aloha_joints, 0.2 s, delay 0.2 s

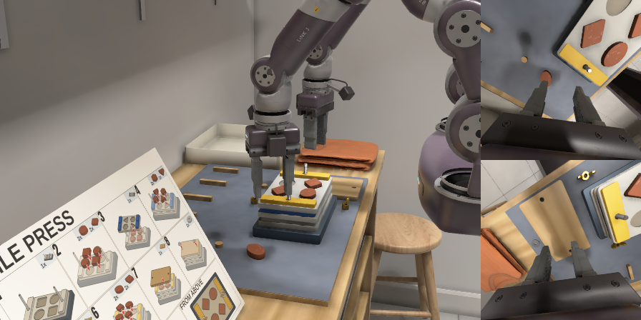R joints 2 12 25 109 0 35 16, 399 -200 133, 0 0 -100, 30 95 -1, 38. L joints -8 13 27 101 1 39 124, 418 139 134, -1 -1 -100, -90 -44 1, 48. Torso joints 674. Base. Camera 151 1191 548, 29 -91 -31, -95 -30 -1
[-0.134, 0.233, 0.475, 1.766, 0.010, 0.673, 2.156, 0.51, 0.030, 0.207, 0.430, 1.898, -0.009, 0.608, 0.279, 0.40, 0.674, 0.000, 0.000, 0.000]

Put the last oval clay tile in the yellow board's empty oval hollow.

[-0.017, 0.382, 0.522, 1.681, -0.004, 0.563, 2.245, 0.51, 0.029, 0.206, 0.430, 1.899, -0.010, 0.608, 0.280, 0.40, 0.674, 0.000, 0.000, 0.000]
